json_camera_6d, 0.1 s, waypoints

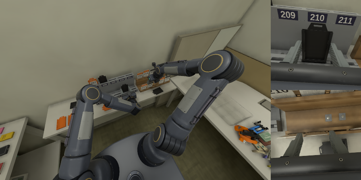R 141 -76 800, -16 28 95, 92 -31 25, 57. L -88 -8 778, -39 -63 67, 92 -31 24, 60. Base. Camera 685, 0 -63 -78
{"right": {"position": [0.141, -0.076, 0.800], "rotation": [-0.366, -0.907, 0.206, 0.916, -0.314, 0.248], "gripper": 0.057}, "left": {"position": [-0.088, -0.008, 0.778], "rotation": [-0.055, -0.710, -0.702, 0.920, -0.310, 0.241], "gripper": 0.060}, "base": [0.000, 0.000, 0.000]}

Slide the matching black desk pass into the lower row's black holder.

{"right": {"position": [0.140, -0.070, 0.808], "rotation": [-0.366, -0.908, 0.206, 0.917, -0.313, 0.248], "gripper": 0.057}, "left": {"position": [-0.087, 0.006, 0.796], "rotation": [-0.054, -0.710, -0.702, 0.920, -0.309, 0.242], "gripper": 0.054}, "base": [0.000, 0.000, -0.001]}
